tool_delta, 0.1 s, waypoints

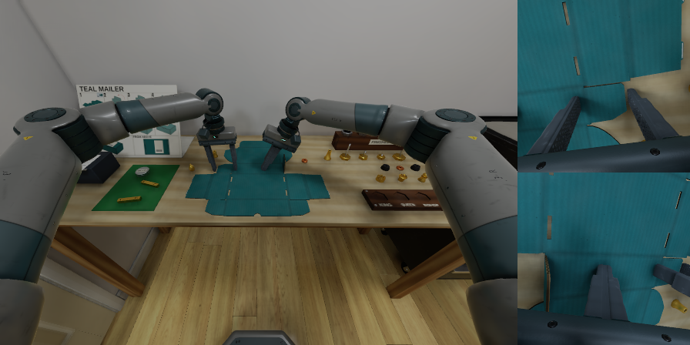R 23 436 549, -41 91 1, -91 -41 0, 0. L -137 437 549, 6 100 0, -100 6 1, 75. Base. Head 0 40. Camera 452, 0 65 76, 100 0 0

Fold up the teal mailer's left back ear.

R500496508501500500500 L499492504500500500500 B500500500 E496499
